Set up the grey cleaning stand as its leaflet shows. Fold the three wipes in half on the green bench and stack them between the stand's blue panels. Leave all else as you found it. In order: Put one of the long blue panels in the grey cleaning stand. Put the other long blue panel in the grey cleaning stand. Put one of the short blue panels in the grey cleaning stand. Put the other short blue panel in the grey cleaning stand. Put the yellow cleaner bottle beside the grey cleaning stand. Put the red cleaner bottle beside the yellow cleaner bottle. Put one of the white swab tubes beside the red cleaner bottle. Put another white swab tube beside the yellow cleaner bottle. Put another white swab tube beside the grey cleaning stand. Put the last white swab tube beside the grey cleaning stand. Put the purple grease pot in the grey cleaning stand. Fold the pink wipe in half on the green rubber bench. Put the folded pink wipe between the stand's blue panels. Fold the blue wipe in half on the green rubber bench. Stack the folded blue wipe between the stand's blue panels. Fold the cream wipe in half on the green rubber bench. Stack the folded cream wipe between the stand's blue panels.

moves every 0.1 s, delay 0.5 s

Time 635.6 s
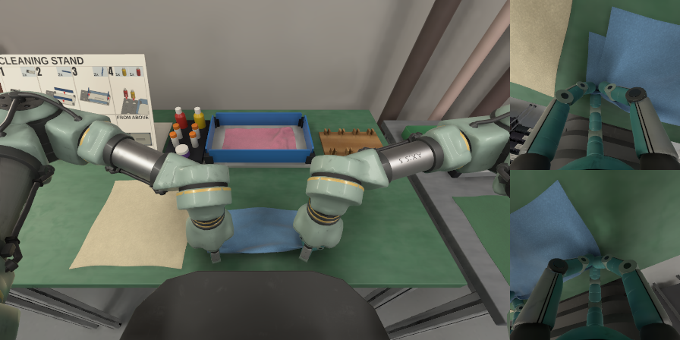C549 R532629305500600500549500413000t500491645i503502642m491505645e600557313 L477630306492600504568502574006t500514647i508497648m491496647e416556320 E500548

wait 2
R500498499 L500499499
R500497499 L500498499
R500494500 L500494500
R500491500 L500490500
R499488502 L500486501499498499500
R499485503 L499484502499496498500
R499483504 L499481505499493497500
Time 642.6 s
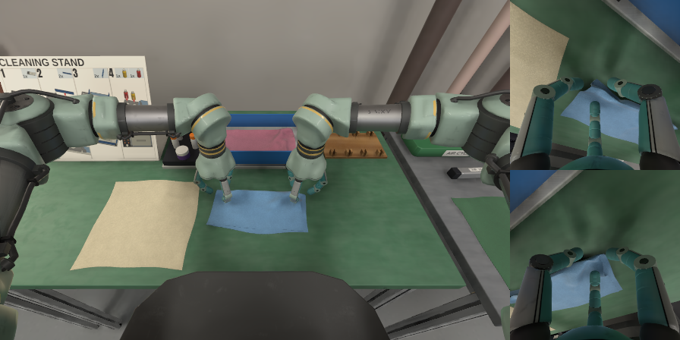C549 R532629346500600500549500413044t500470647i525515646m474515646e594554316 L478629346500600500551500586045t500531647i526485646m474485646e414556319 E500548

hold
R500497500 L500497500
R500495498 L500495499500500501500
R499493498500500499500 L500493498500500502500
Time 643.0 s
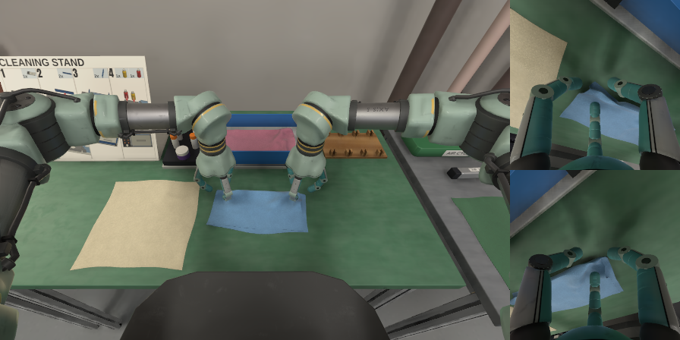C549 R532629347500600500549500413044t500470647i526515646m474515646e593554316 L478629348500600500551500586044t500530646i526485646m474485646e415556319 E500548

R499490498500500497500 L500490498499500503500
R499487497499500496500 L500487497499500504500
R499485497499500495500 L500485497499500504500
R500485497499500495500 L500485496499500505500
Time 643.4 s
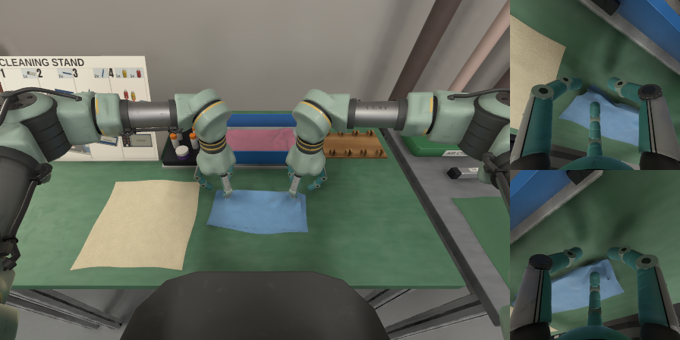C549 R532629348500600500549500413044t500470647i526515646m474515646e593554316 L478629349500600500551500586044t500530646i526485646m474485646e415556319 E500548

R500487498499500496500 L500487497
R500490498499500497500 L500490498500500503500
R499494498 L500494499
hold
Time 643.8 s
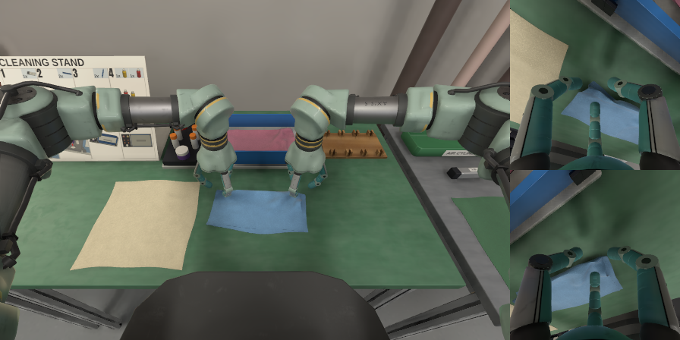C549 R532625348504600499549498413044t500470647i526515646m474515646e591550317 L478625349496600499551503586044t500530646i526485646m474485646e417552320 E500548

hold
hold
R502503498 L498502500
R503507498 L496507501499500500500
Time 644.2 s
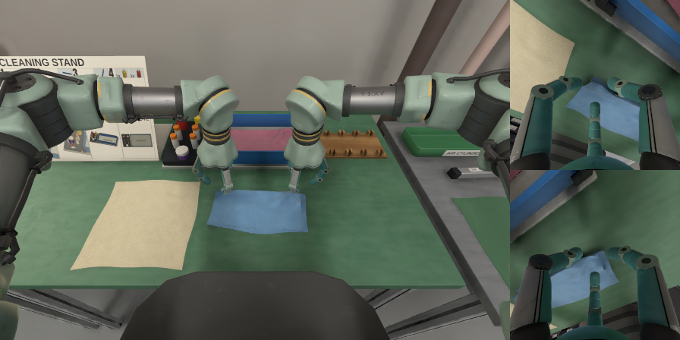C549 R532621347508600498549494413044t500470647i526515646m474515646e589547318 L478621348492600499551505586044t500530646i526485646m474485646e419549321 E500548

R505513497499500500500 L494512503
R505515497 L493515504498500501500
R504515498 L494515503
R502514498 L497514501
R501511499 L499511499
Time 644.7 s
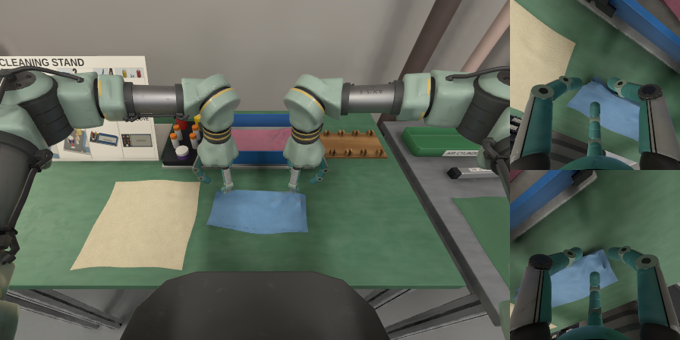C549 R533622347509600498549494413044t500470647i526515646m474515646e589548318 L478622348492600499551505586044t500530646i526485646m474485646e419549321 E500548

R500509499 L500509499
R500506499 L500506499
L500504499
R499501499
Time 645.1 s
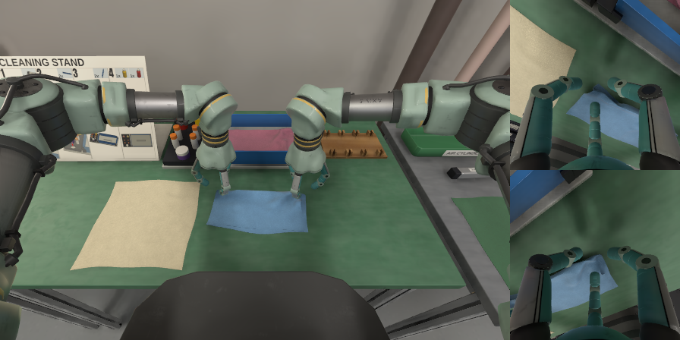C549 R534628347509600497549493413044t500470647i526515646m474515646e590551318 L475628350491600496551508586044t500530646i526485646m474485646e419553321 E500548

hold
hold
hold
R499499497t500505500i496498500m504498500 L501499497t500495500i496502500m504502500
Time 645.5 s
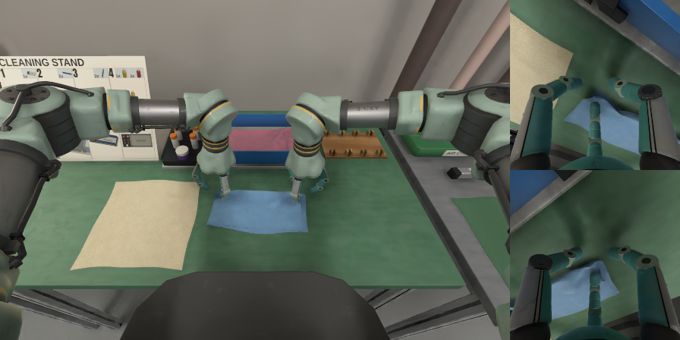C549 R534631347509600497549493413044t500470647i526515646m474515646e590553318 L475631350491600497551508586044t500530646i526485646m474485646e420555321 E500548

R499499496 L501500496
R498499495t500505500i496498500 L502500495t500495500i496502500
R498499496t500505500i496498500m504498500 L502499496t500495500i496502500m504502500
R498499496t500505500i496498500m504498500 L502499496t500495500i497502500
R498499496t500505500i496498500 L502499496t500495500i497503500m503502500
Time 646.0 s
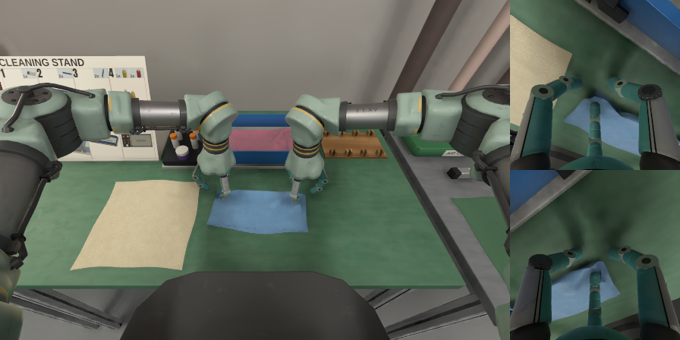C549 R534631347509600497549493413042t500471647i525515646m475515646e590553318 L475631350491600497551508586043t500529646i525485646m474485646e420555321 E500548

R498499495t500505500i496498500m504498500 L501499495t500495500i497503500m503502500
R498499495t500505500i496498500m504498500 L502499495t500495500i496502500m503502500
R498499495t500505500i496497500m503498500 L502499495t500495500i496502500m503502500
R498499496t500505500i496497500m503498500 L502499496t500495500i496502500m503502501
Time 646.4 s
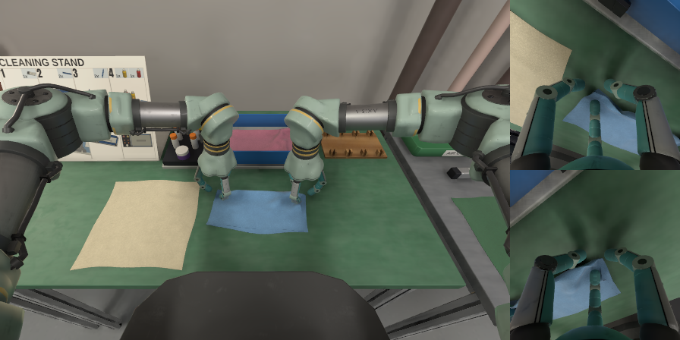C549 R533631345509600497549493413030t500478647i520512646m479512646e590553318 L476631348491600497551508586031t500522646i521488646m479488646e420555321 E500548

R498499496t500505500i496497500m503498501 L502499496t500495500i496502500m503502501
R498499496t500505500i496498500m503498501 L501499496t500495500i496502500m503502500
R498499495t500505500i496498500m503498501 L502499495t500495500i496502500m504502500
R498499495t500506500i495497500m504497500 L501499495t500495500i496502500m504502500
